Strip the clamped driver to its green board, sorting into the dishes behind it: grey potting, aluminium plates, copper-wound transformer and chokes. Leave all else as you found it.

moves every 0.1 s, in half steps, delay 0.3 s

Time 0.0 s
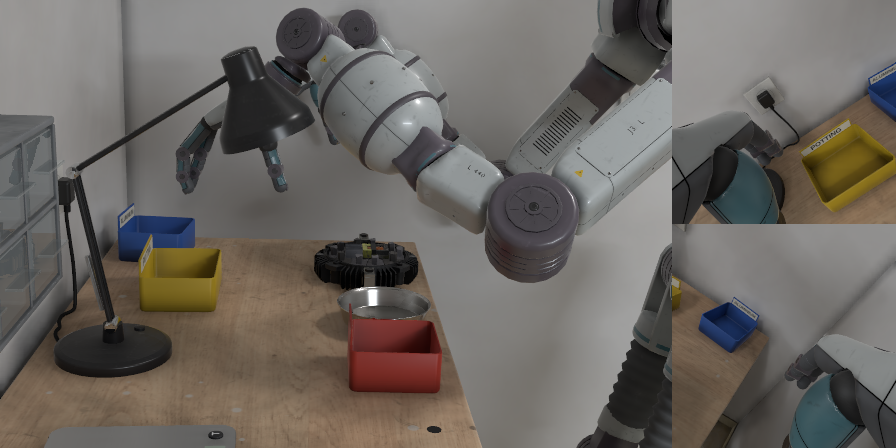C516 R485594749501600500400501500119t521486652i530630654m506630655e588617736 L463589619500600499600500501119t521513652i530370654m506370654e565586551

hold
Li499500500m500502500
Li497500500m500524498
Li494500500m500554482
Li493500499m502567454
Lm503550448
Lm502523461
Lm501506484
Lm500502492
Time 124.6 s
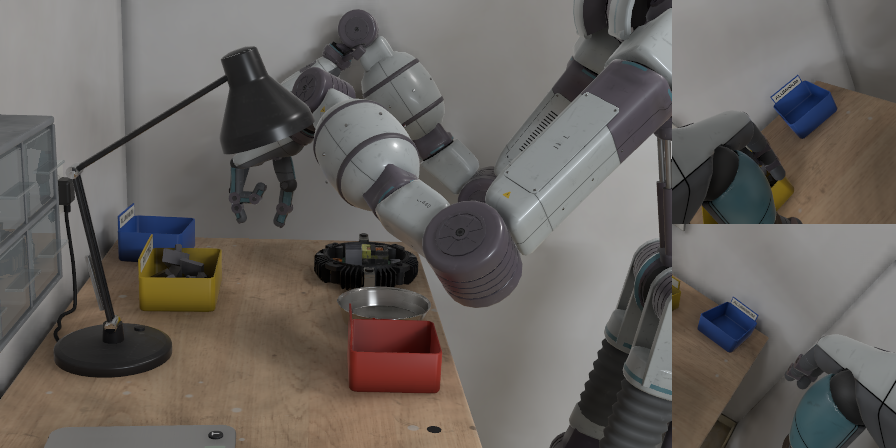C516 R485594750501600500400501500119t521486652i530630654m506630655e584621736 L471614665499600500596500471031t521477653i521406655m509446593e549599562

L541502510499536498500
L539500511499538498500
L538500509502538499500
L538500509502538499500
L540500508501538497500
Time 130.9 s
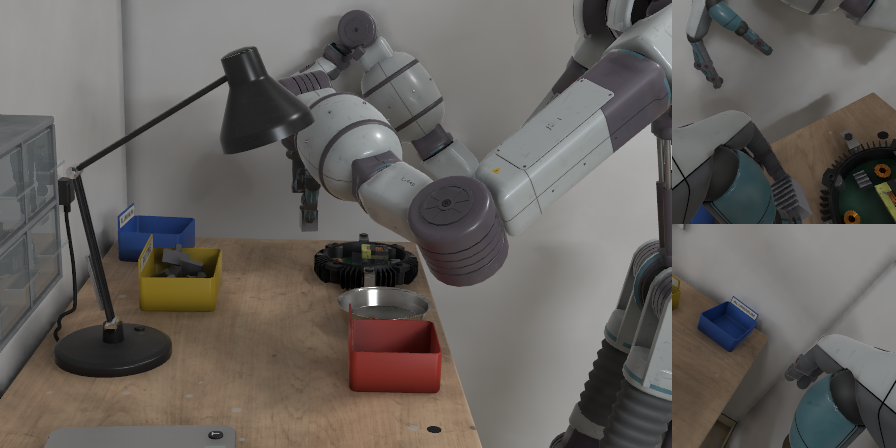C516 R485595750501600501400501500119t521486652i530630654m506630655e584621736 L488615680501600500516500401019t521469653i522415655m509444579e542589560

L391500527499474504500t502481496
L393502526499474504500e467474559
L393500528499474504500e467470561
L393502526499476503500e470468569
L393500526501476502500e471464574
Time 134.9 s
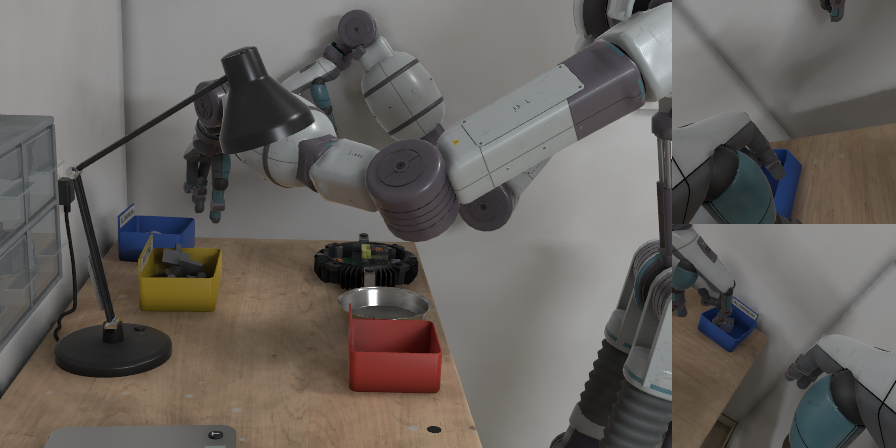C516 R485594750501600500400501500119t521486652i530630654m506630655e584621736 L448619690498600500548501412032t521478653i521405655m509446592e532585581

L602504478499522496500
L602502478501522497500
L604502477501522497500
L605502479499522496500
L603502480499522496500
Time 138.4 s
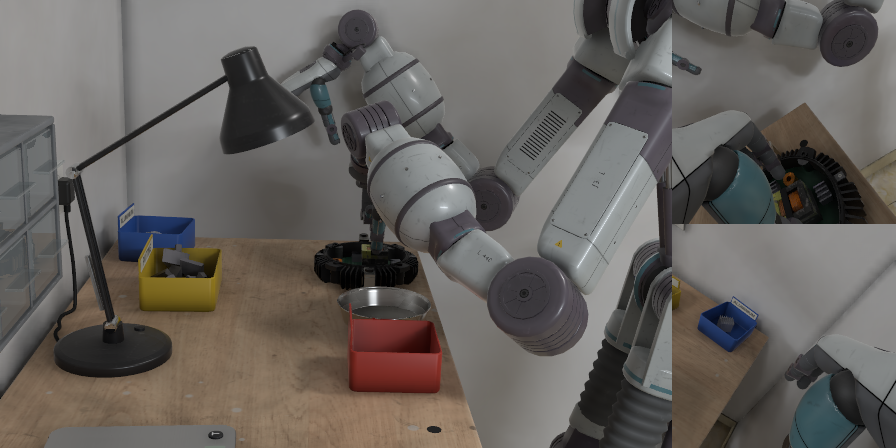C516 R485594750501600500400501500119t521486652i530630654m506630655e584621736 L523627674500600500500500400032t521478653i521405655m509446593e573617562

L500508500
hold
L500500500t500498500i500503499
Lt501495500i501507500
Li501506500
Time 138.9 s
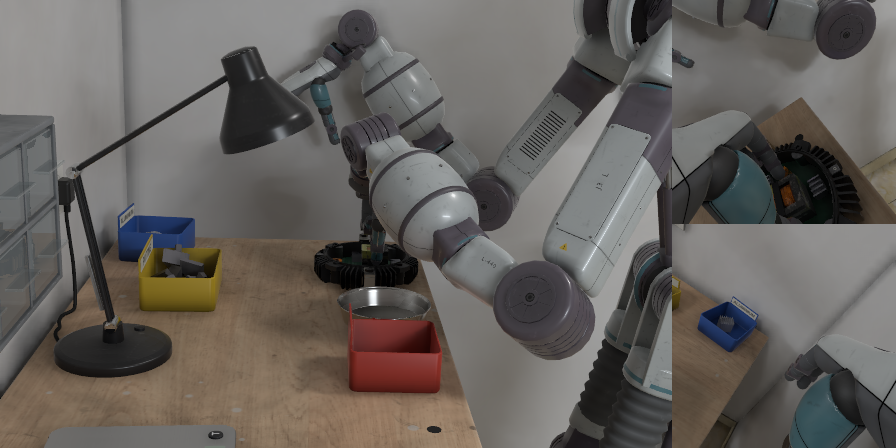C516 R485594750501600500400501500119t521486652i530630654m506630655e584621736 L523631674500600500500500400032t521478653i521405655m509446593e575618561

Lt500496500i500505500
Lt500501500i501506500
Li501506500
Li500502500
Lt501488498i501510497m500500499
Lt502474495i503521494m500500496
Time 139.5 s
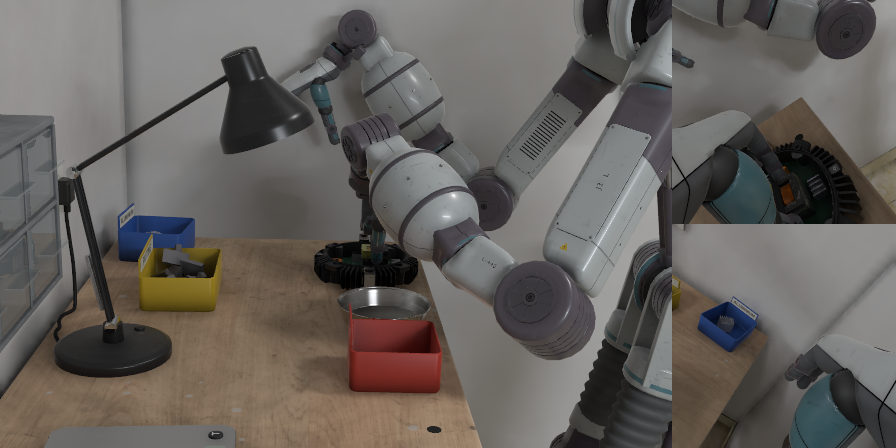C516 R485594750501600500400501500119t521486652i530630654m506630655e584621736 L523631674500600500500500400024t521474653i522413655m509446593e575618561

Lt503465490i505530489
Lt503468491m500500496
Lt503467490i505531489m500500496
L500498500m500500496
L500496500m500500496
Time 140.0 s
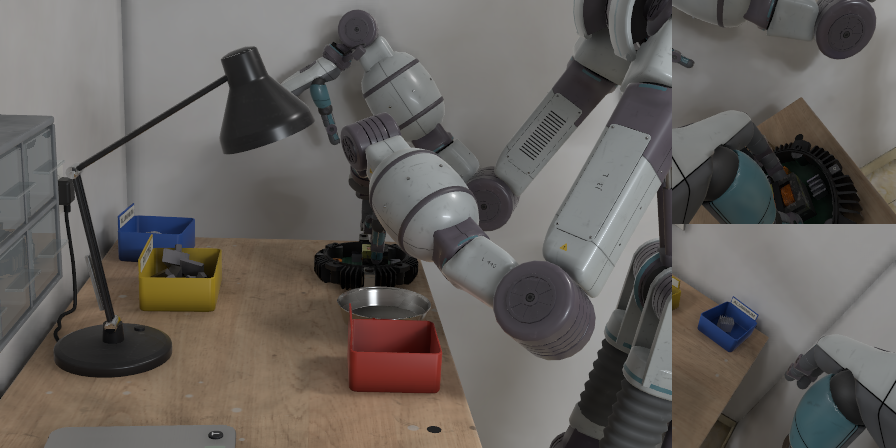C516 R485594750501600500400501500119t521486652i530630654m506630655e584621736 L523632674500600500500500400021t521472653i523416654m509446589e575618561

L500492500
L500492500m500500496
L500492500
L500492500m500500496
L500490500
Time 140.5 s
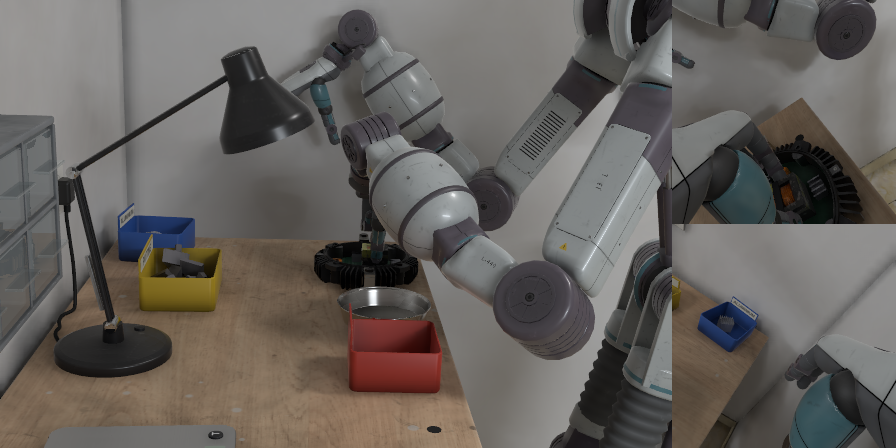C516 R485594750501600500400501500119t521486652i530630654m506630655e584621736 L523631674500600500500500400020t521472653i523416654m509445584e575618561

L500486500m500499498
L500486500
hold
L500496500
L500498500
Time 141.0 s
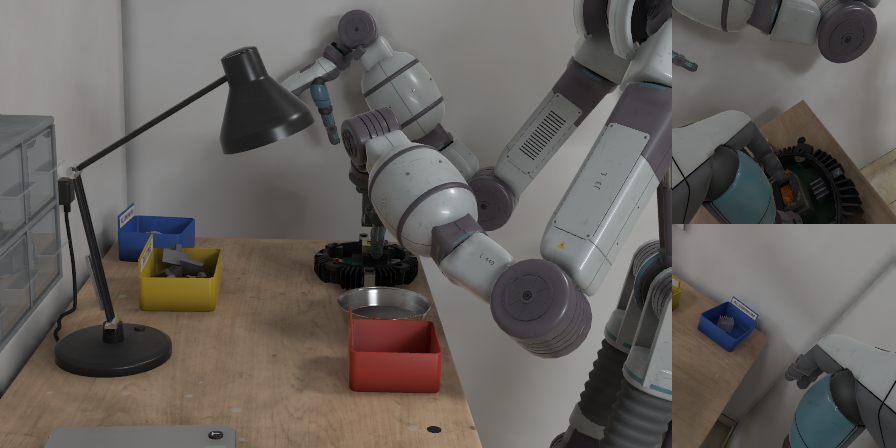C516 R485594750501600500400501500119t521486652i530630654m506630655e584621736 L523628674500600500500500400020t521472653i523416654m509445579e574618561

hold
L500496500t503470491i505529490
L500474500t502473493i504526492
L500452494t502475494i504524493e483492506
L503442463t502477495i503522494
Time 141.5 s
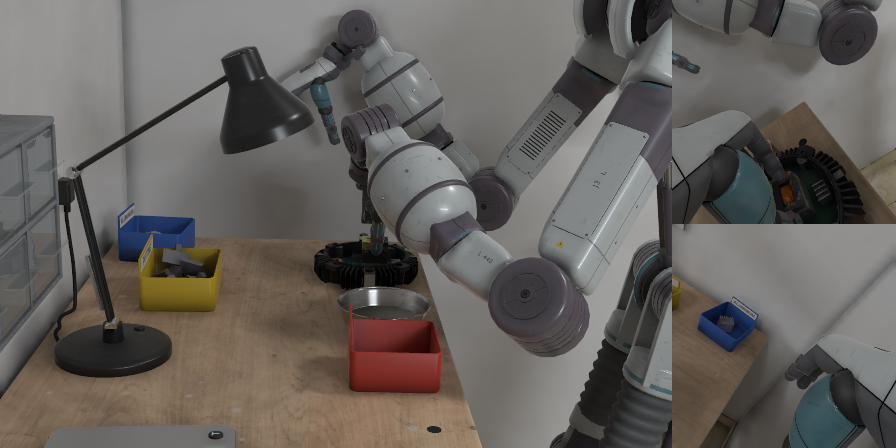C516 R485594750501600500400501500119t521486652i530630654m506630655e584621736 L523627674500600500500500400021t521472653i523416654m509445579e573617561

L507450430t502478495i503521494
L507464403t502479495
L507482391i503520495
L507496386500500500500t502480495i503519495e550476408
L506500389e557474410
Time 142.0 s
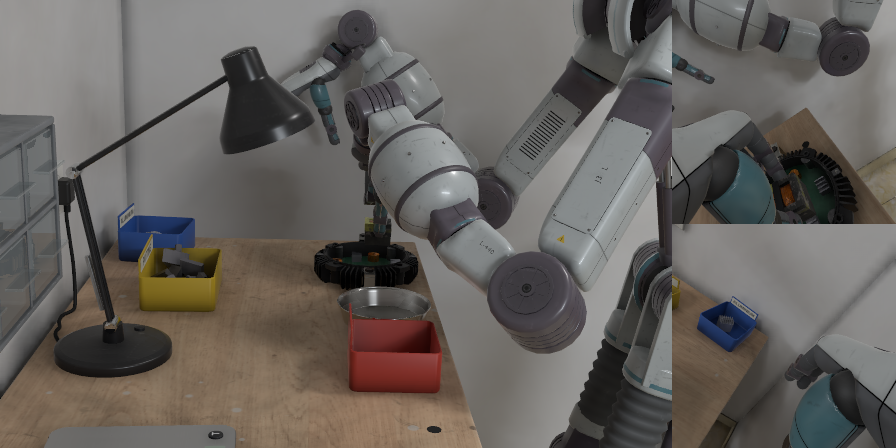C516 R485594750501600500400501500119t521486652i530630654m506630655e584621736 L524615662500600500500500400021t521472653i523416655m509445579e573613552

L509502390t502481496e557466410
L506498389e558458412
L506500387i503519495e561454415
L506500389e562450419
L506502389e562448425
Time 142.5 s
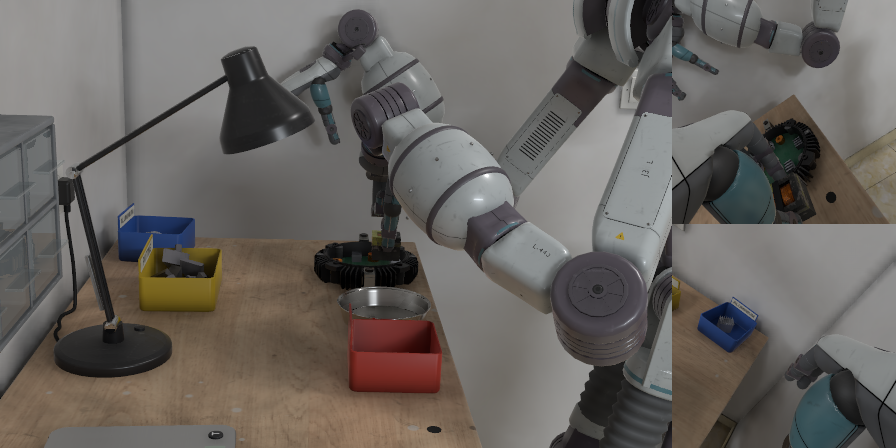C516 R485594750501600500400501500119t521486652i530630654m506630655e584622736 L526614632499600501500501400021t521472653i523415655m509445579e588604527

L504500389
L500500389
L496500390
L492500389e550450454
L486500391e541458466
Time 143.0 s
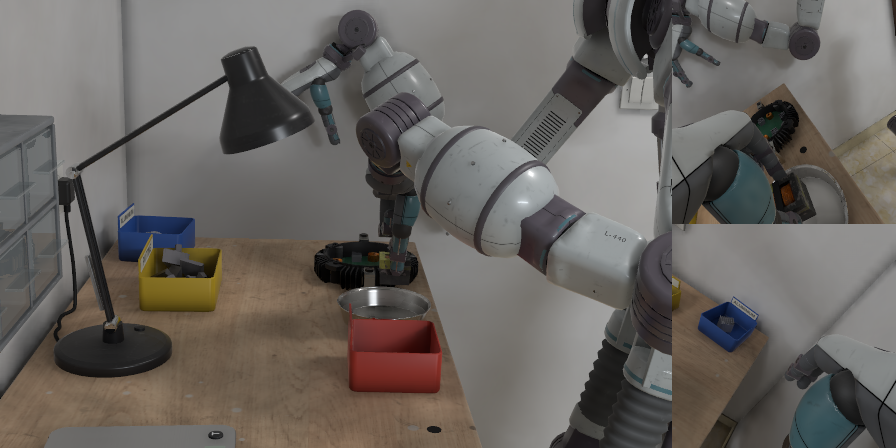C516 R485594750501600500400501500119t521486652i530630654m506630655e584621736 L527614601499600501500501400021t521472653i523415655m509445579e606590507

L474502395
L464502402
L465508423
L472512446
L485510473
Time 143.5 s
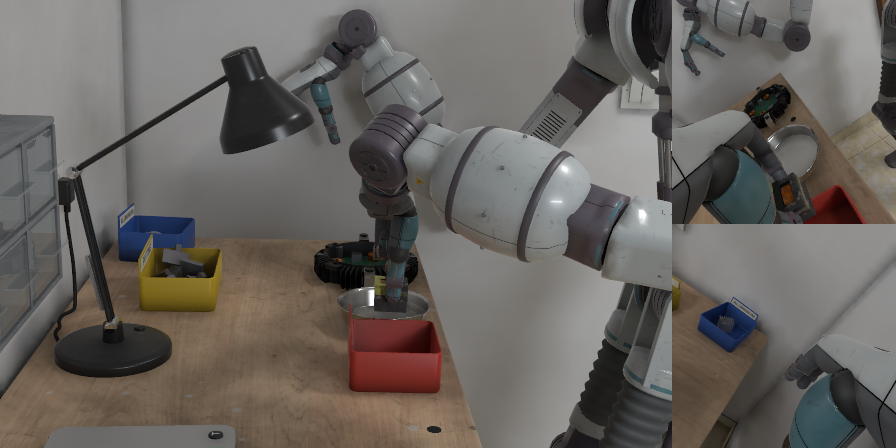C516 R485594750501600500400501500119t521486652i530630654m506630655e584621736 L522615573500600501500501400021t521472653i523415655m509445579e615579498

hold
hold
L501498502
L500502500
L500520500
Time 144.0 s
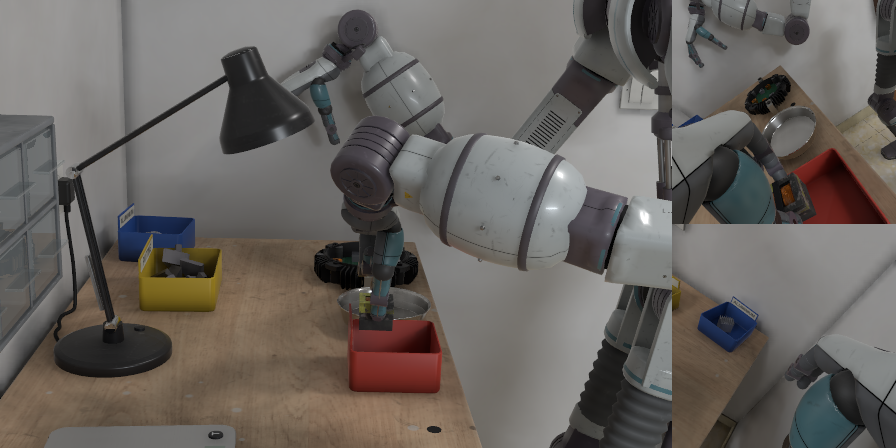C516 R485594750501600500400501500119t521486652i530630654m506630655e584621736 L518616565500600500500500400021t521472653i523415655m509445579e615578497

L502542499
L502562499498500501500
L500570500
L500560500
L500540500t502486497i502514497
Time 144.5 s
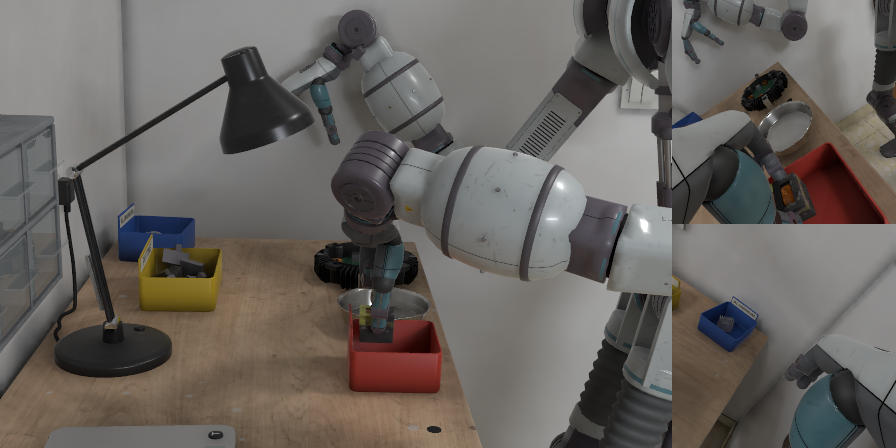C516 R485594750501600500400501500119t521486652i530630654m506630655e584621736 L518623565500600500500500400021t521472653i523415655m509445579e616579498

L500518500t501495499i501505499
L500506500t500501500i500499500
hold
Lt500501500i500499500
L500502500i500499500
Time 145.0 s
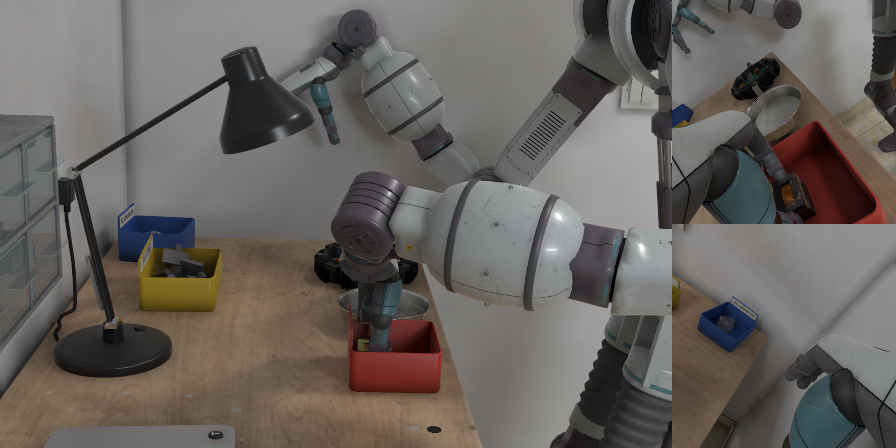C516 R485594750501600500400501500119t521486652i530630654m506630655e584621736 L518634565500600500500500400023t521473653i523415655m509445579e617584501

Lt500503500i500497500
Lt500503500i499496500
L500496500t500503500i499498500
L500476500t501500500i499498500m500501506
L501454504t500497500i500502500m500501514
L502436520t500494500i500506500
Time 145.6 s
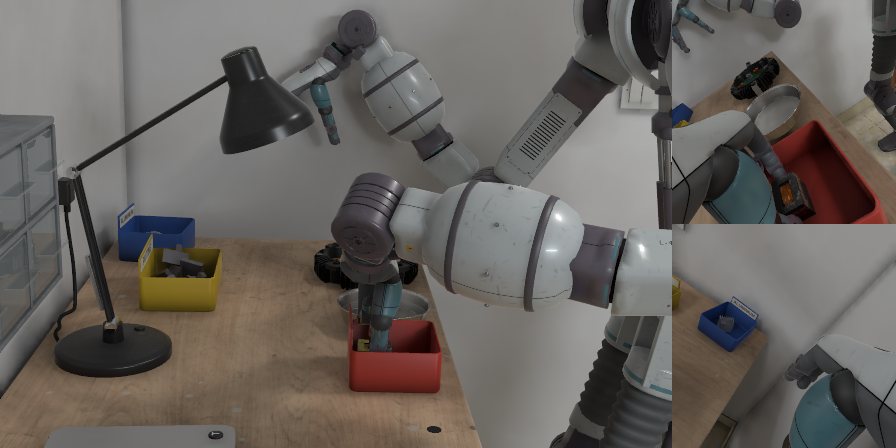C516 R485594750501600500400501500119t521486652i530630654m506630655e584621736 L518635565500600499500499400028t521476653i522410655m509445579e617584501

L505434542i501506500
L508450571501500497500t500495500i501506500
L512476595503500495500t500496500
L511492606503498495500t500496500e461542536
L511496606503498495500t500499500e460548540
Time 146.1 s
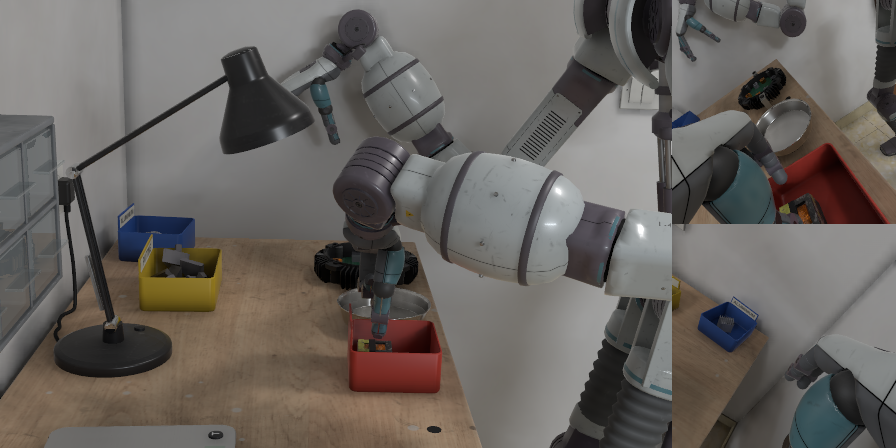C516 R485594750501600500400501500119t521486652i530630654m506630655e584621736 L519622570499600499500499400022t521472653i522414655m509446592e615581499

L511498606503498497500t500496499i500505499m500500499e460548545
L511502606503498497500t500499500i500501500m499500500e458548547
L511498606501498497500t500498500i500502500e456546552
L513500605501498496500i500498500m500500501e456548558
L513498605503498495500
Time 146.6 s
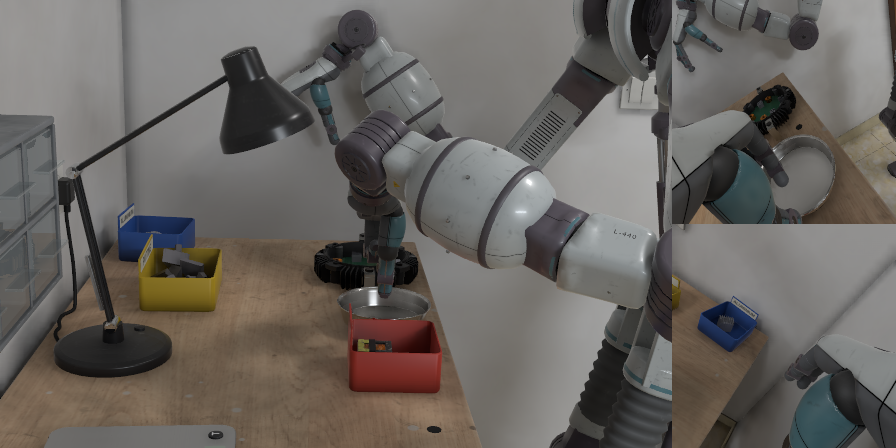C516 R485595750501600501400501500119t521486652i530630654m506630655e584621737 L522619600504600500502500400014t522467653i523420655m509446592e602593510

L513500605503496495500
L513500605503496497500
L513500605503498497500
L513500605503498497500e460542578
L511500606501498497500e461540582
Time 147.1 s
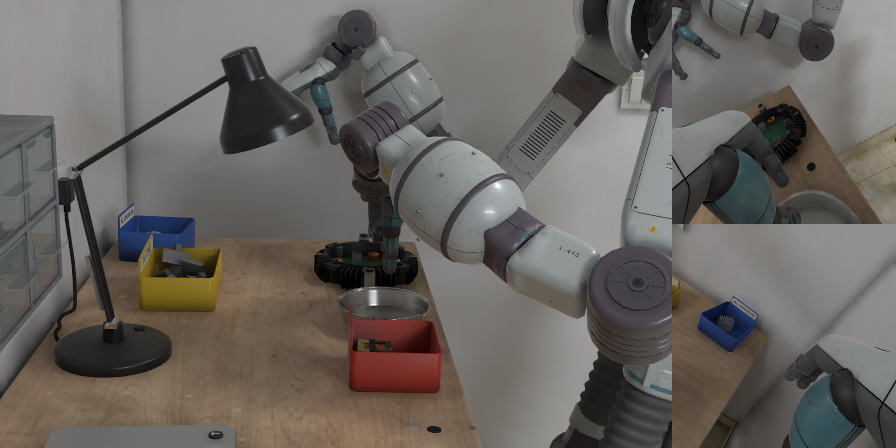C516 R485594750501600501400501500119t521486652i530630654m506630655e584621736 L526619628508600501504500400014t522466653i523419654m509446593e589605527

L513502605501498497500e464536583
L512502603503498497500e468530582
L514512601503498495500e476530581
L512522595
L507532567502498499500
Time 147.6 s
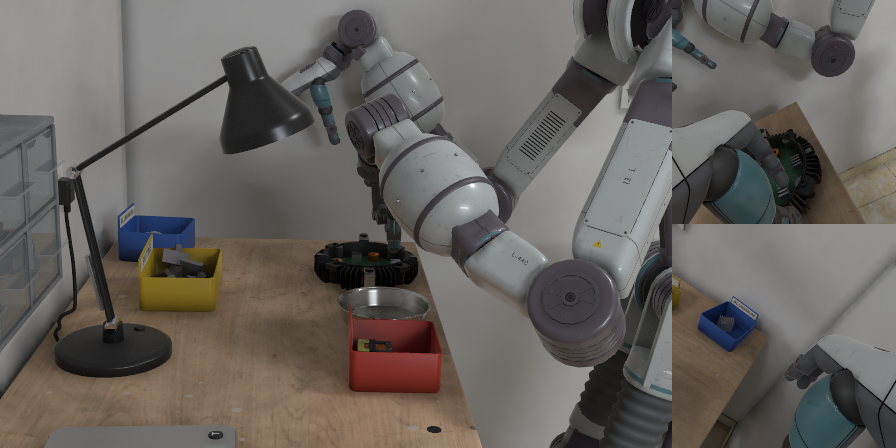C516 R485594750501600501400501500119t521486652i530630654m506630655e584621737 L529619654511599502506501400014t522466653i523418654m509446593e580613545

L505538536
L502526512
L501508502
hold
hold
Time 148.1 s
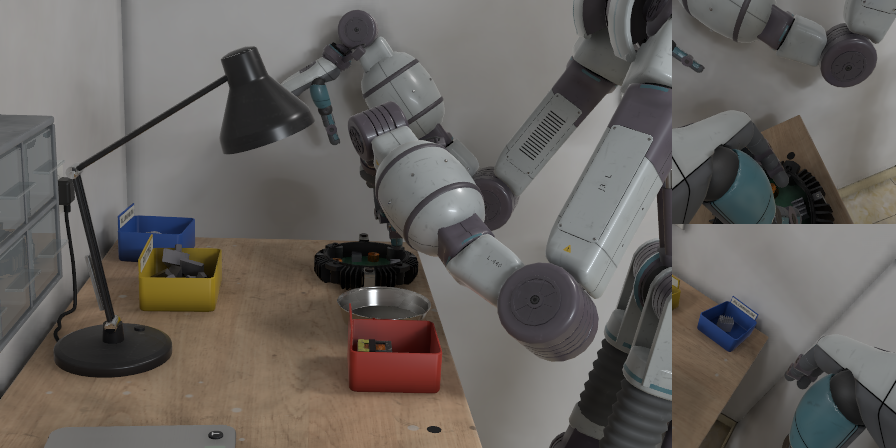C516 R485595750501600500400501500119t521486652i530630654m506630655e584621736 L531626675514599503508502400014t522466653i523418654m509446593e577619561

L499510498
L499520498
L499528498
L499530498
L500528500
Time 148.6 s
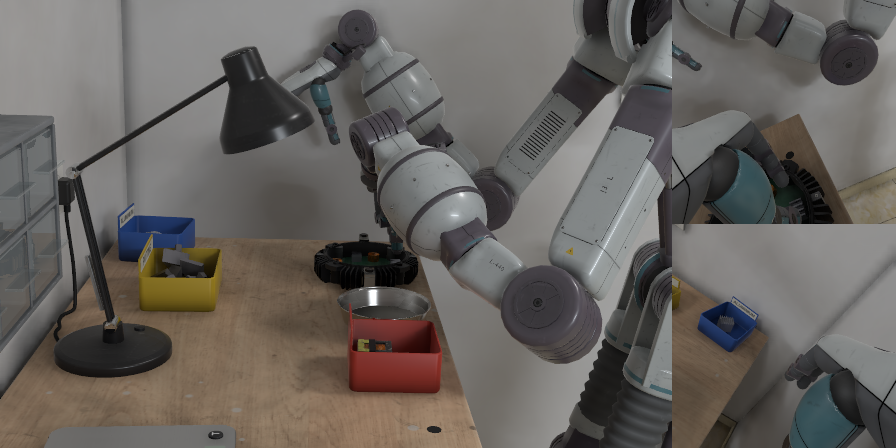C516 R485594750501600500400501500119t521486652i530630654m506630655e584621736 L531628675514599503508502400014t522466653i523418654m509446593e578620560

L500522500
L501516502
L501512502
L501508502
hold
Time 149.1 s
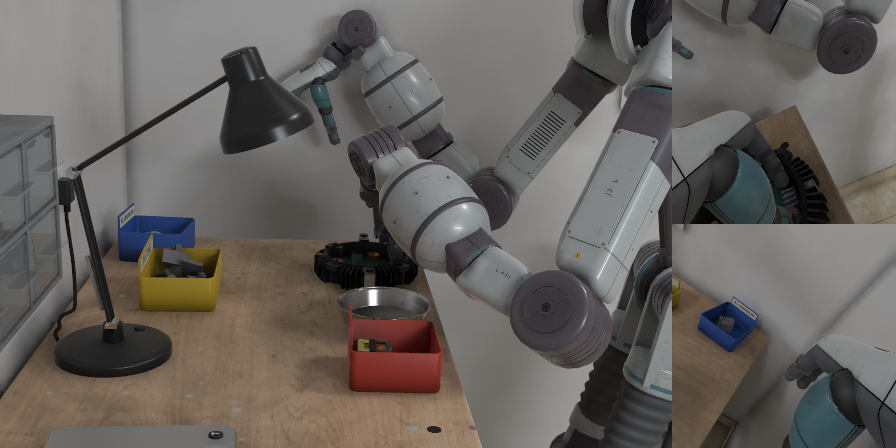C516 R485594750501600500400501500119t521486652i530630654m506630655e584621736 L531635675514599503508502400014t522466653i523418654m509446593e581621560

Lt500497500i500501500
Lt500496500i500503500
hold
Lt500495500i500503500
Lt500495500i500503501
Lt500495500i500503501
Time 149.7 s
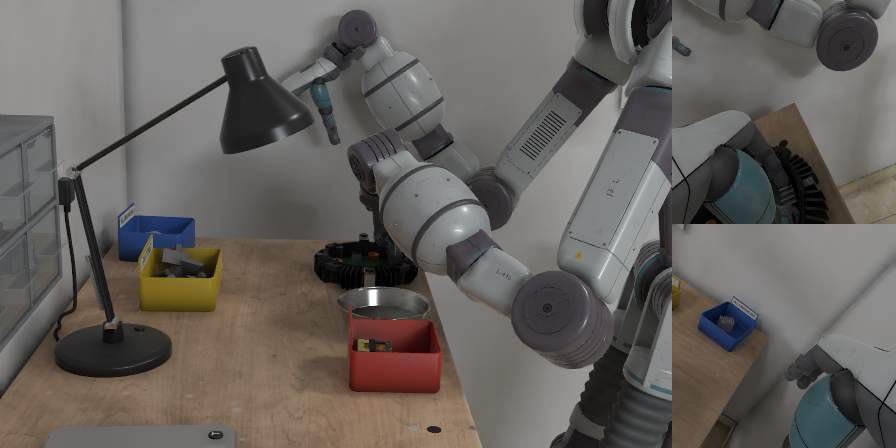C516 R485594750501600500400501500119t521486652i530630654m506630655e584621736 L531636675514599503508502400011t521465653i523420654m509446593e581621560

Lt500499500i501504500
Lt501487496i502511496m500500498
Lt502475491i504523491m500501496
Lt504464485i506532485
L500502500t504465486m500500496
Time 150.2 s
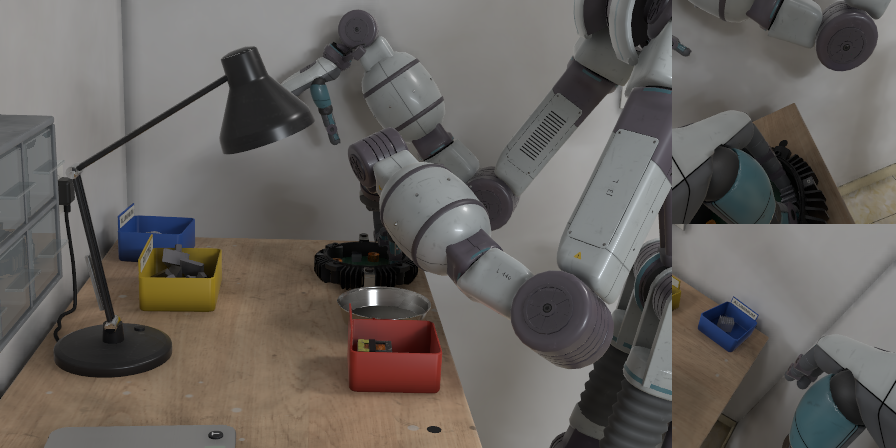C516 R485594750501600500400501500119t521486652i530630654m506630655e584621736 L531636675513599503508502400008t521463654i524423655m509446593e581621560

L500498500m500500496
L501496502m500500496
L501492502t504469488i506529487m500500496
L500490500t504468487i506530487m500500496
L500488500t504466486i506531486m500500496
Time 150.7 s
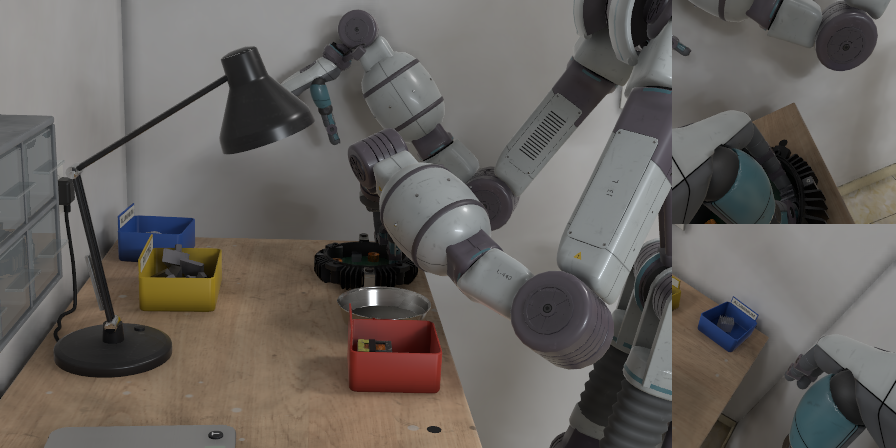C516 R485594750501600500400501500119t521486652i530630654m506630655e584621736 L531636675514599503508502400004t521460653i524425654m509446587e581621560

L500488500m500500496
L503494501t504472490i505526490m500500496
L500492500t503479493i503520493m500500496
L500488500t503485496i502514496m500499497
L500490500m500498499
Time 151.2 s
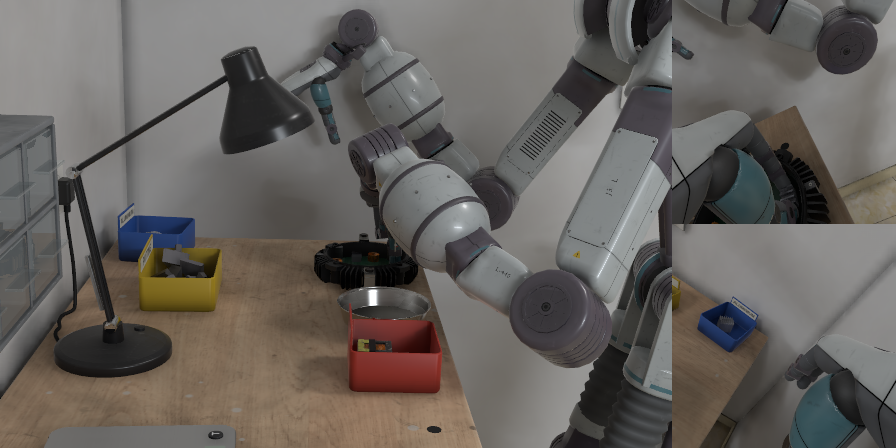C516 R485594750501600500400501500119t521486652i530630654m506630655e584621736 L531634675514599503508502400004t521460653i524425654m509446581e580621560

Li502515495
hold
hold
L498474501t503487496i502512496e490498509
L490450503t503489497i502509497
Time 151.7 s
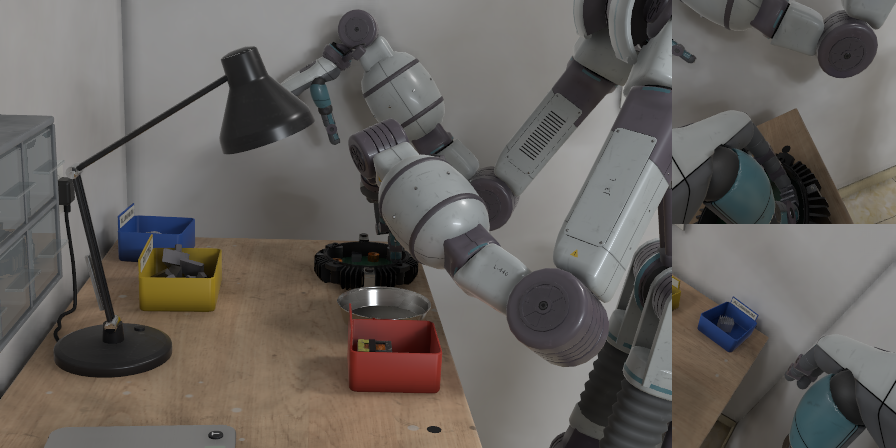C516 R485594750501600500400501500119t521486652i530630654m506630655e584621736 L531632675514599503508502400006t521461653i524424655m509444578e579620560

L459442511500498500500i501509497
L426452518498494501500t502492498i501507498
L403468525499492503500t501493498
L395484527499490504500i501506499m500500501
L395496527499488504500i501508498e452482547
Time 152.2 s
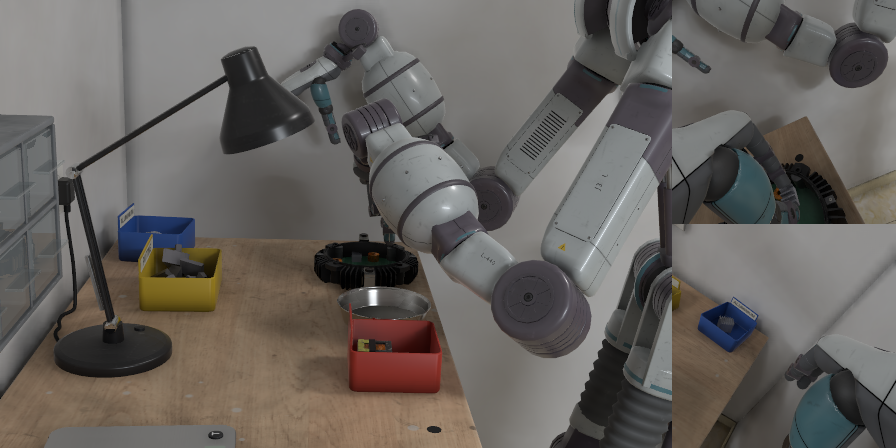C516 R485594750501600500400501500119t521486652i530630654m506630655e584621736 L526622676513599504509502400007t522461653i524423655m509444578e574619563

L395498527498488507500t501491498i501509498e455480548
L393500528498488507500t501491498i501510497e452476547
L392500529498488507500t501490498i502511497e452472547
L393504528498488507500t501488497i502512496
L393502528498488507500
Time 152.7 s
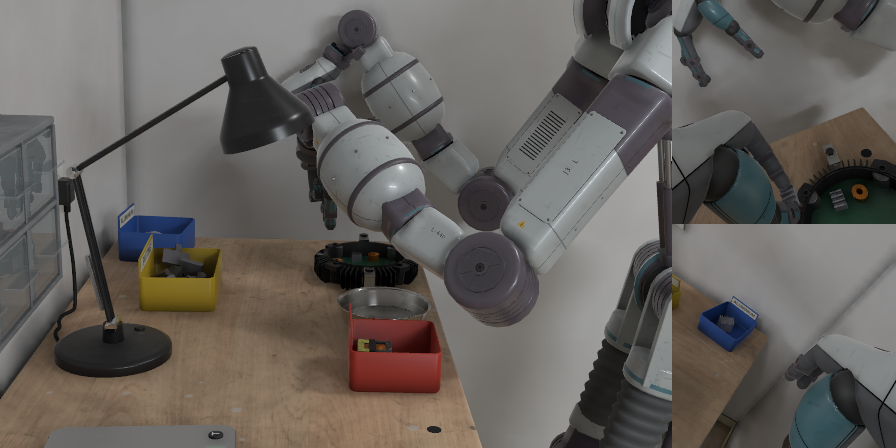C516 R485594750501600501400501500119t521486652i530630654m506630655e584621736 L494619684509600503519501402007t522461653i523423655m509444579e556611578

L393500528498488507500
L394500530498488507500e447450538
L393502528498488507500e442440529
L391502527498488507500e450442539
L391502527498488507500
